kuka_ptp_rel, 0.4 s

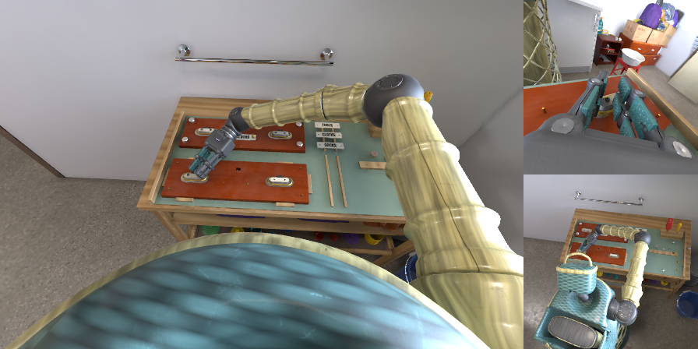R joints 89 -2 59 77 -3 -70 -117, 515 327 71, -86 42 -30, 44 90 1, 20. Torso joints 663. Base. Camera 120 16 700, 55 13 -82, 22 -97 0

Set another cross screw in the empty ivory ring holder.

PTP_REL {A1 0.22, A2 0.01, A3 0.12, A4 0.10, A5 0.09, A6 -0.02, A7 0.17}
GRIP(20.1)
